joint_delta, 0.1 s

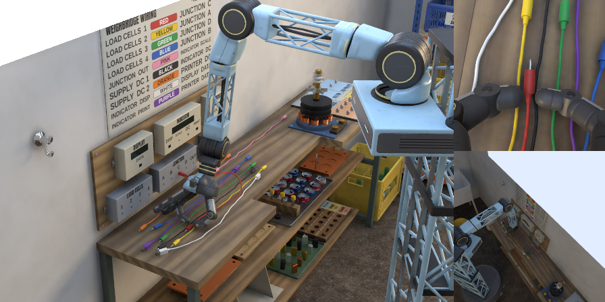R joints 24 78 0 96 -93 -33 97, 673 -111 813, 27 47 -84, 89 -45 4, 12, tips 0 -19 158, 30 125 157, 0 16 160, -30 123 158. Torso joints 800. Base. Camera 537 1766 2041, 1 -89 -45, -100 -1 1

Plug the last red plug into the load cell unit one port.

R500504500497499499504499t500500500i500500500m500500500r500501499 B500500500
